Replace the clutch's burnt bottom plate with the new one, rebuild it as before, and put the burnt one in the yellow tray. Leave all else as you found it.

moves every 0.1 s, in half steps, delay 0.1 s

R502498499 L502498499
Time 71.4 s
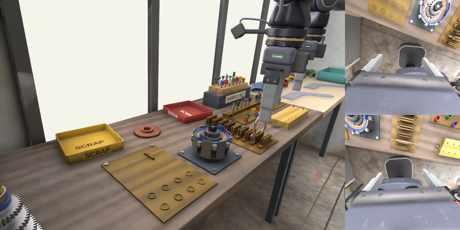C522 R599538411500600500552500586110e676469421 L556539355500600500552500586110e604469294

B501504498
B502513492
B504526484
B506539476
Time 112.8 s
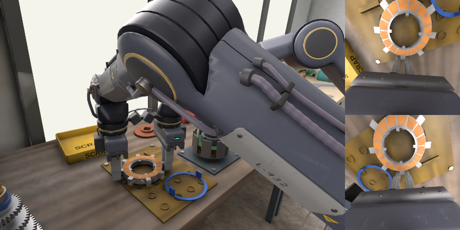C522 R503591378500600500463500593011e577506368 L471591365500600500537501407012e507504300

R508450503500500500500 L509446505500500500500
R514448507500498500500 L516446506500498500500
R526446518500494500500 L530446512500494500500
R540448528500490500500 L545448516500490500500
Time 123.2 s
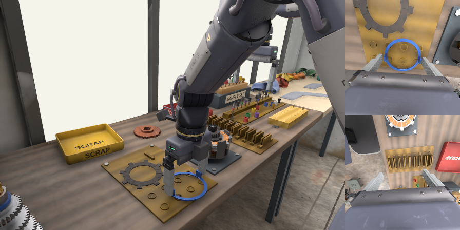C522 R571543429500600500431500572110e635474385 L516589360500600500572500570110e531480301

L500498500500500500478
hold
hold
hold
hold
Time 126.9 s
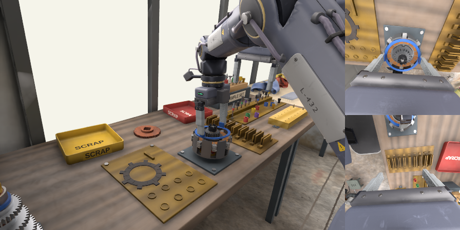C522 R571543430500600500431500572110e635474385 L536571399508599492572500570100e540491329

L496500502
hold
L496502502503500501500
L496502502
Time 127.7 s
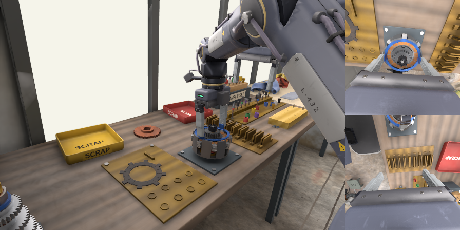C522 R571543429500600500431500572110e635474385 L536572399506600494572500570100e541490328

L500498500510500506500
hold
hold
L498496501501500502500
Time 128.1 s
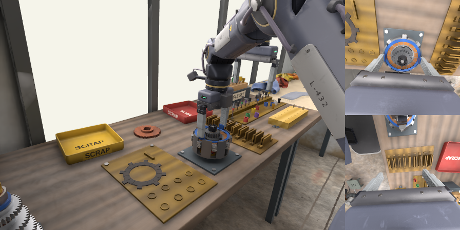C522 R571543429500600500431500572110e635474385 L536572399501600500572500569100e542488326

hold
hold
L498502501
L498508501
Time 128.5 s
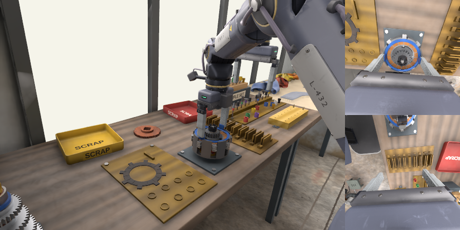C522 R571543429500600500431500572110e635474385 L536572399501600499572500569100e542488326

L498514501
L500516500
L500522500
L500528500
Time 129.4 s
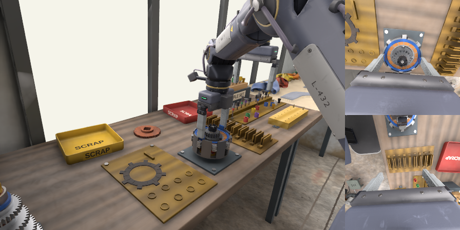C522 R572544429500600500431500572110e635474385 L537573399500600500572500569100e542488326

L500496500
L500494500
hold
hold
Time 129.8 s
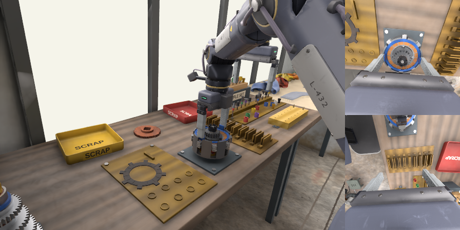C522 R571544430500600500431500572110e635474385 L536573399500600499572500569100e542488326

hold
hold
L500496500
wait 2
L500502500
L500506500
L500510500
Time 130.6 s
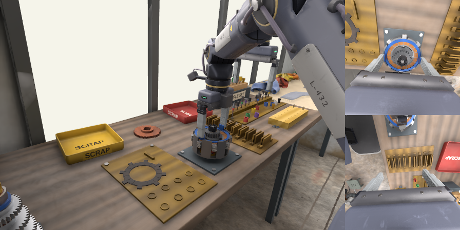C522 R571543429500600500431500572110e635474385 L536573399500600500572500569100e542488326

L500514500
L500518500
L500524500
L499528498
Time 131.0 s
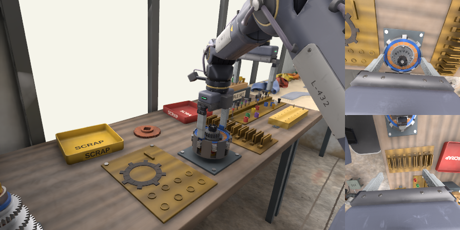C522 R572543429500600500431500572110e635474385 L537573399500600500572500569100e542488326

L499532498
L499534498
hold
hold
L499528498
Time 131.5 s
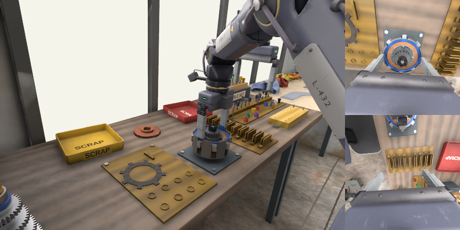C522 R572543429500600500431500572110e635474385 L536573399500600501572500569100e542488326

L499520498
L499514498
L499506498
L500500500
L500496500
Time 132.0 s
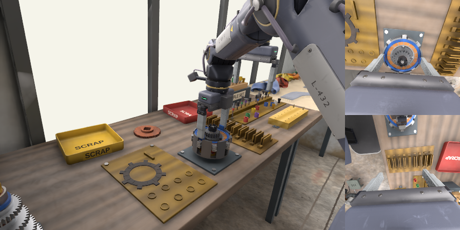C522 R571544429500600500431500572110e635474385 L536573399500600500572500569100e542488326

L500494500
hold
hold
hold
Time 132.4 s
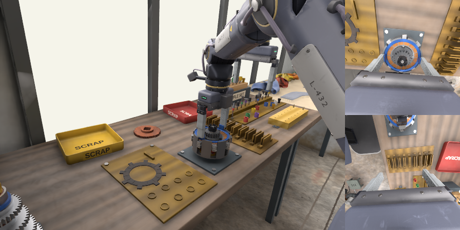C522 R571543430500600500431500572110e635474385 L536573399500600499572500569100e542488326

hold
L500496500
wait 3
L500502500
L499508498
L499512498
L499514498
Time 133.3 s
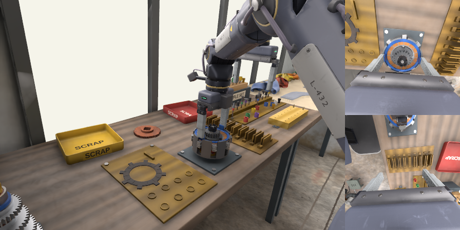C522 R571543429500600500431500572110e635474385 L536573399500600500572500569100e542488326

L500520500
L500526500
L500532500
L499536498
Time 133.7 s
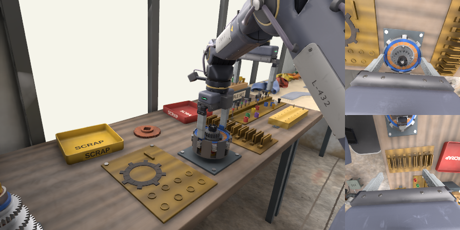C522 R572543429500600500431500572110e635474385 L536573399500600500572500569100e542488326

hold
L499536498
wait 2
L499530498
L499524498
L499516498
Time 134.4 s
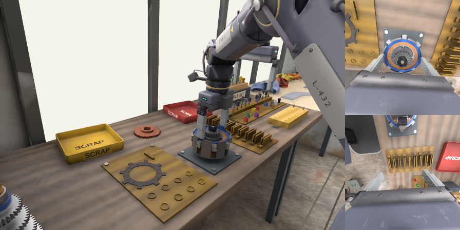C522 R572543429500600500431500572110e635474385 L536573399500600501572500570100e542488326

L499508498
L500502500
L500498500
L500496500
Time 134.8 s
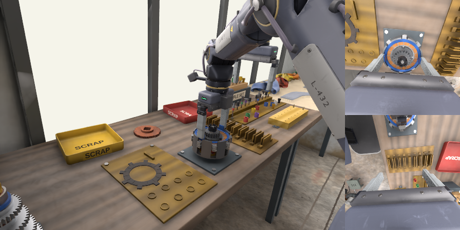C522 R571544430500600500431500572110e635475385 L536573399500600500572500569100e542488326

hold
hold
L500494500
hold
L500494500
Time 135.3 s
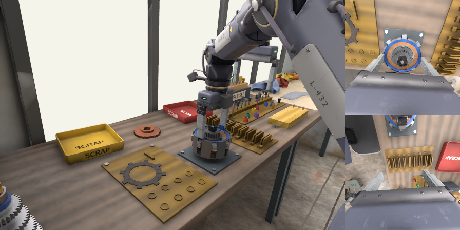C522 R571543429500600500431500572110e635474385 L536573399500600499572500569100e542488326

hold
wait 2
L500490500
L499484498
L499482498498500496500
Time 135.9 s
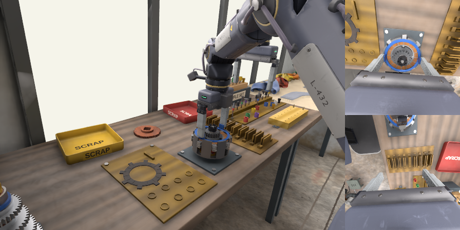C522 R571543429500600500431500572110e635474385 L536572399500600499572500569100e542487326

L501486497492500493500
L503492496488500488500
L503496496489500490500
L501498497495500494500
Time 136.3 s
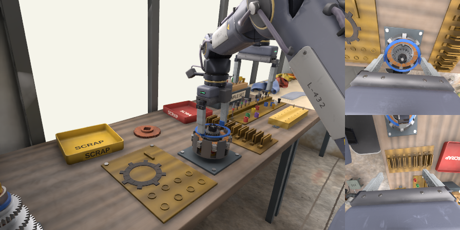C522 R571543430500600500431500572110e635474385 L537569399505600495572500569100e542489327

hold
hold
hold
L501502497
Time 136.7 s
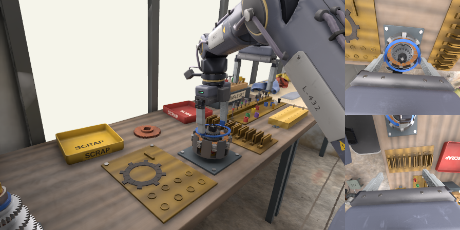C522 R571543429500600500431500572110e635474385 L537569399508599493572500569100e541490328

L501506497
L499510498
hold
L497502499
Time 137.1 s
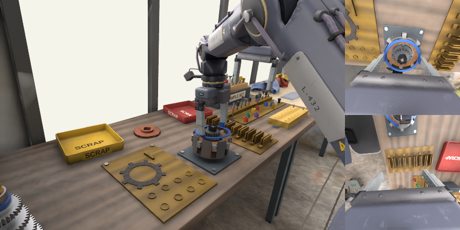C522 R571543429500600500431500572110e635474385 L537571399508599493572500569100e541491328

L498500501
L496500502
L496500502
L496500502500500500500
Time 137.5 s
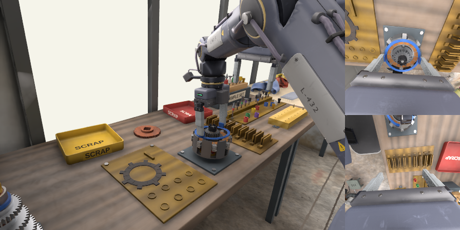C522 R572543429500600500431500572110e635474385 L536571399508599492572500569100e541491329

L496502502
L496502502
L498502501507500506500
L498502501511500510500
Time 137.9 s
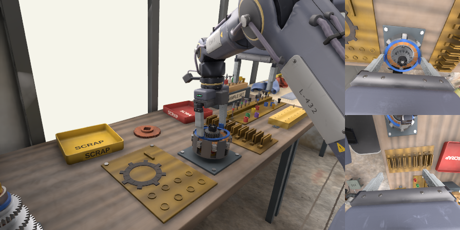C522 R572543429500600500431500572110e635474385 L536572399509599491572500569100e540492330

L500500500513500514500
L499500498512498512500
hold
L500496500505500502500
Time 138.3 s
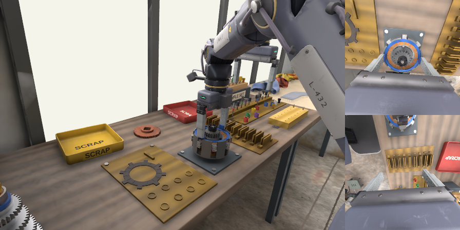C522 R572543430500600500431500572110e635474385 L536573399501600499572500570100e542488326

hold
hold
L500502500501500502500
L500508500
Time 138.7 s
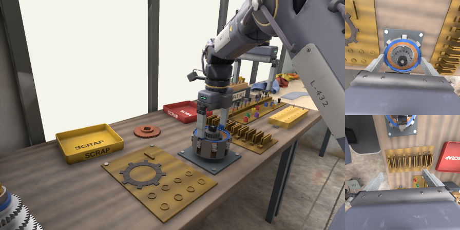C522 R571543429500600500431500572110e635474385 L536573399501600500572499569100e542487326

L500514500
L500518500
L500524500
L500528500
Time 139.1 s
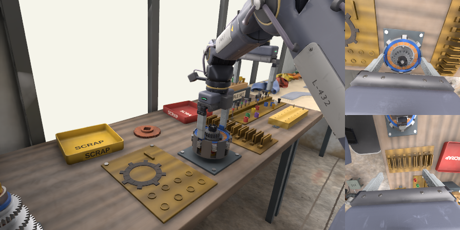C522 R572543429500600500431500572110e635474385 L536573399500600500572500569100e543487326

hold
hold
L499524498
L499518498
L499512498
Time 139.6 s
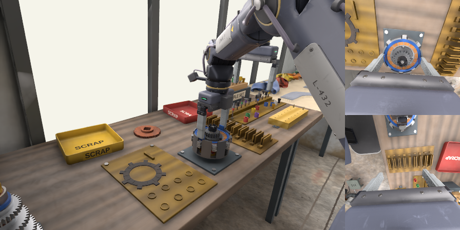C522 R572544429500600500431500572110e635474385 L536573399500600501572500569100e543488326

L500506500
L500500500
L500496500
Le493504499
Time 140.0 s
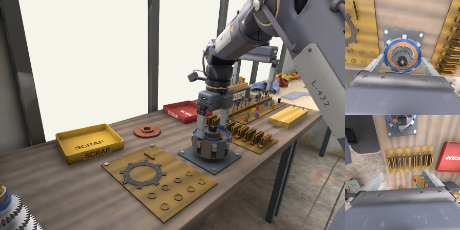C522 R571544430500600500431500572110e635474385 L536573399500600500572500569100e543488326

hold
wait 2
L500496500
hold
hold
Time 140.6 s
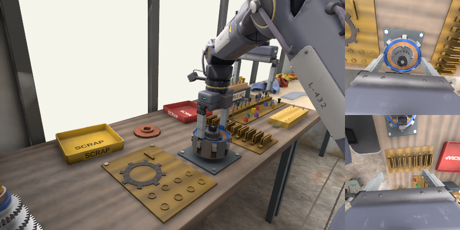C522 R571543429500600500431500572110e635474385 L536573399500600499572500569100e542488326

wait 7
L500488500
L499482498
L499480498498500496500
L501486497492500493500
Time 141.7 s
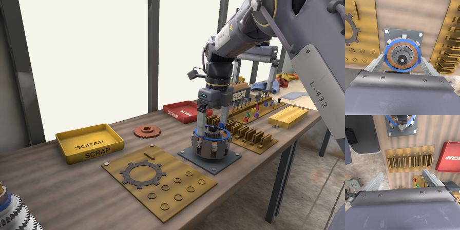C522 R572543429500600500431500572110e635474385 L536571399500600500572500569100e542488325

L503490496489500490500
L503494496489500490500
L503496496494500492500
hold
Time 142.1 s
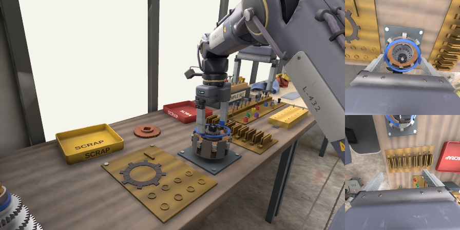C522 R571543430500600500431500572110e635474385 L537569399507599492572500569100e541490328

hold
hold
L499502498
L499506498
L499510498
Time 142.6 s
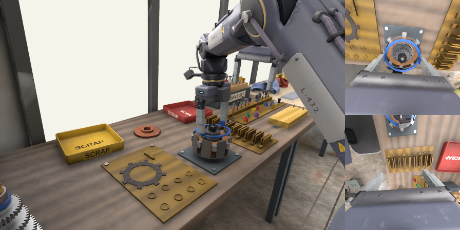C522 R571543429500600500431500572110e635474385 L537569399508599492572499569100e540491328

L500506500
hold
L496498502
L496500502
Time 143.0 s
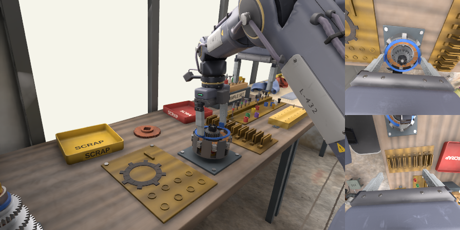C522 R571543430500600500431500572110e635474385 L536571399508599492572499569100e540491329

L496500502
L496500502501500502500
L496502502
L496504502
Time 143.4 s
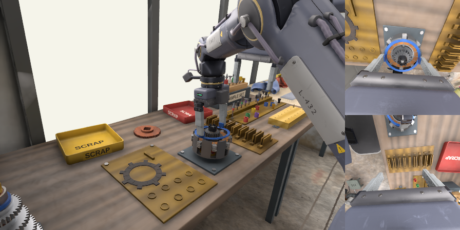C522 R572543429500600500431500572110e635474385 L536571399509599491572500569100e540492329

L496502502507500506500
L498500501511500510500
L500500500515500513500
L501500497512500512500
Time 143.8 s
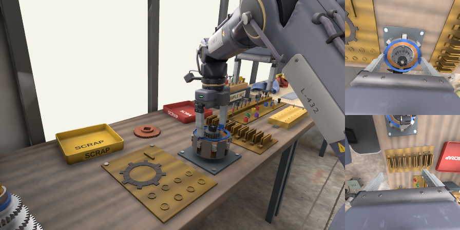C522 R572543429500600500431500572110e635474385 L536572399505600494572500569100e541491328

L501498497510500506500
hold
hold
hold
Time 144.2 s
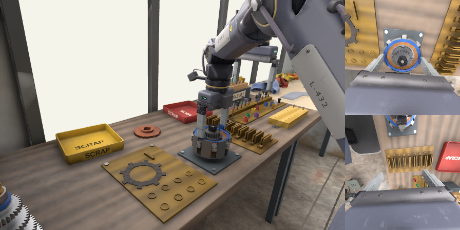C522 R571543430500600500431500572110e635474385 L536573399500600500572499569100e542488325

L500504500
L500510500
L500514500501498502500
L500518500
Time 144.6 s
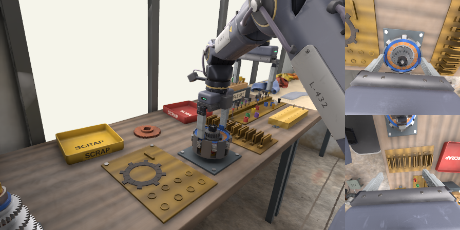C522 R572543429500600500431500572110e635474385 L536573399500600500572500569100e542488325

L499524498
L499530498
hold
hold
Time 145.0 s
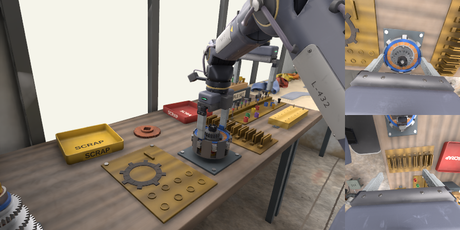C522 R572543429500600500431500572110e635474385 L536573399500600501572500570100e542488326

L499522498
L499514498
L499506498
L499500498500500500510
L499498498
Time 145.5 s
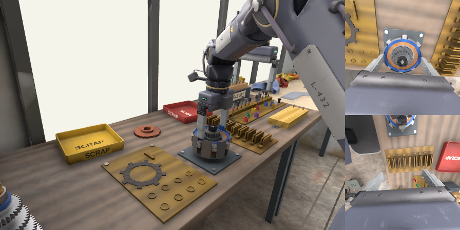C522 R571544429500600500431500572110e635475385 L536573399500600501572500570100e542488325

hold
L500498500500500500500
hold
hold
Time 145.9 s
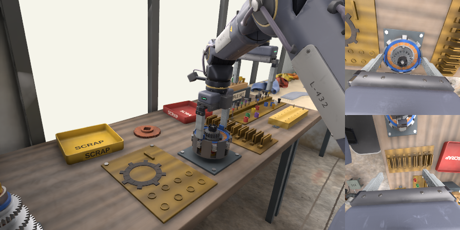C522 R571543430500600500431500572110e635475385 L536573399500600500572500570110e542488326

hold
hold
L501484497
L501468497
L504446494
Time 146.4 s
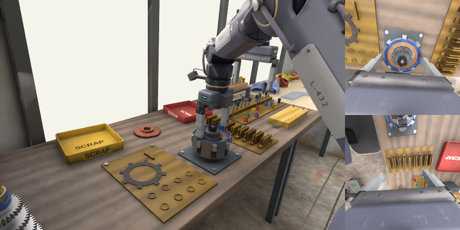C522 R571543430500600500431500572110e635474385 L536571399500600500572500570110e542488325

L505436491
L506438490
L506458493
L505476496
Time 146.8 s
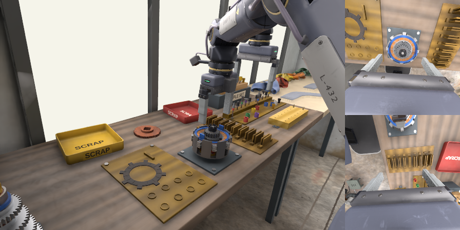C522 R572543429500600500431500572110e635474385 L537560398500600500572500570110e544484322

hold
L501498497
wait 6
L498510501500500500480
L496522502
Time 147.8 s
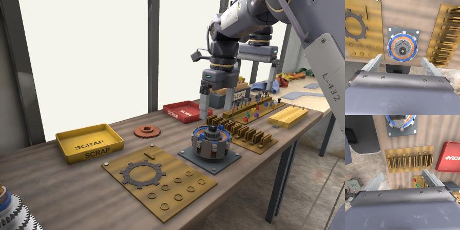C522 R571543429500600500431500572110e635474385 L538558398500600500572500570110e544483321

L495534503
L495540503
L496540502
L499538498
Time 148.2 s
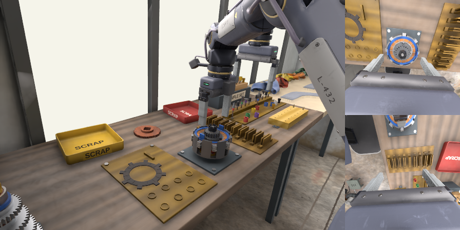C522 R571543430500600500431500572110e635474385 L537564399500600500572500570096e543485323

L501528497
L501518497
L501512497
L499512498
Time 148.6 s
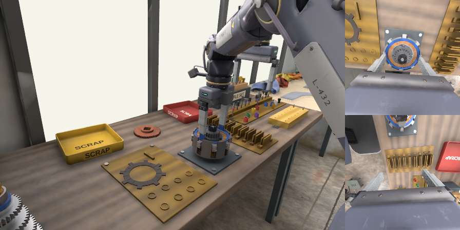C522 R571543429500600500431500572110e635474385 L537571399500600500572500570090e543487325

L499516498
L499522498
L499528498
L499532498
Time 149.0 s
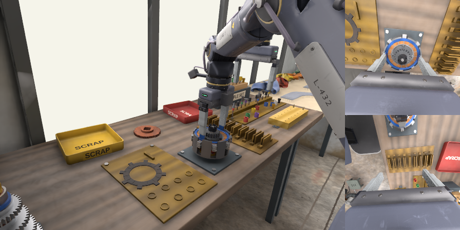C522 R572543429500600500431500572110e635474385 L537571399500600501572500570090e543487325

L499538498
L499542498
hold
hold
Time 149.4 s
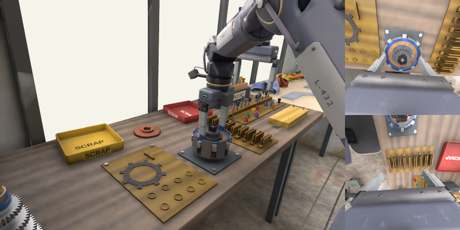C522 R572543429500600500431500572110e635474385 L537571399499600501572500570090e543487325

L499534498
L499526498
L499516498
L499506498
L499498498
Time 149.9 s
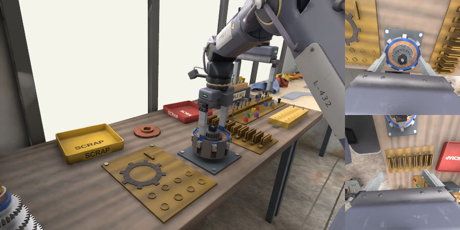C522 R572544429500600500431500572110e635475385 L537571399500600500572500570090e543487325

L499492498500500500520
hold
hold
L504496498
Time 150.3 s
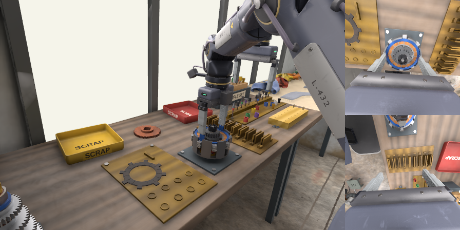C522 R571543430500600500431500572110e635475385 L536570399500600500572500570090e543487325

hold
hold
hold
L501504497
L501510497
